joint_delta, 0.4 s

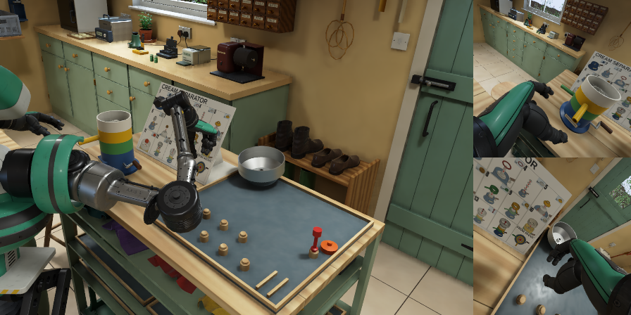R joints 115 117 -76 128 71 -92 49, 336 -522 181, 1 -1 -100, 71 -70 1, 27, tips 15 26 124, 24 68 125, 7 68 125, -10 40 66, -21 39 60. L joints 56 39 -38 129 47 -67 91, 494 -13 173, 7 -81 -58, -100 -10 1, 86, tips 15 4 124, 24 -97 125, 6 -97 126, -10 -41 66, -22 -39 60. Torso joints 196. Base. Camera -788 -567 738, 89 -6 -45, -4 -100 5

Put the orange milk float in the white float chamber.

R477600491444463541478501t500500500i500500500m500500500r500500501l500500500 L508498503502503492502501t500501500m500500500r500500500l500500500 T495 B500500500
